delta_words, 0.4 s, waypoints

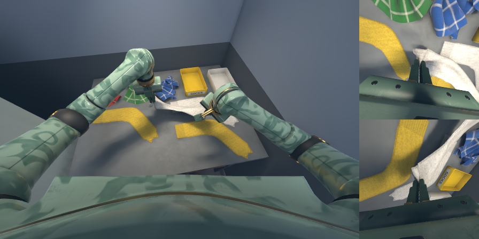R 128 456 301, -6 91 40, -69 -33 65, 4. L -133 458 374, -2 100 4, 98 1 18, 5. Base. Head 0 60. Camera 1383, 0 87 50, 100 0 0

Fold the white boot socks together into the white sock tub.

R right 0 open 2 L right 0 open 2 B500500500
